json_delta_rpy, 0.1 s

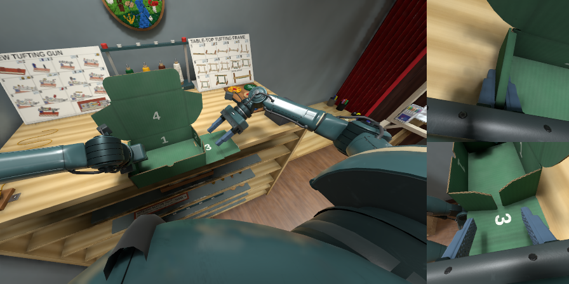R 468 -194 58, -1 81 -58, 100 0 -2, 70. L 495 103 26, 58 0 -82, 1 -100 1, 9. Base. Camera 100 -32 429, 65 -28 -71, -39 -92 0

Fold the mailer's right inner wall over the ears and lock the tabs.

{"left": {"grip": 0.07}}
